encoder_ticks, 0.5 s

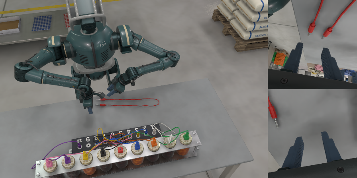R joints 115 29 -111 109 107 -75 -6, 409 -84 926, 1 1 -100, 99 -17 1, 36. L joints 67 54 -73 133 99 -59 151, 297 45 908, -13 -67 -73, 98 -19 0, 36. Torso joints 318. Base. Camera 1261 -49 2050, -63 16 -76, 26 97 -1
3352,2374,783,3290,3270,1200,1979,36,2811,2666,1223,3563,3172,1378,3766,36,318,0,0,2048

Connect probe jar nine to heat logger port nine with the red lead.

3352,2374,783,3290,3270,1200,1980,36,2780,2678,1213,3575,3145,1419,3770,36,318,0,0,2048
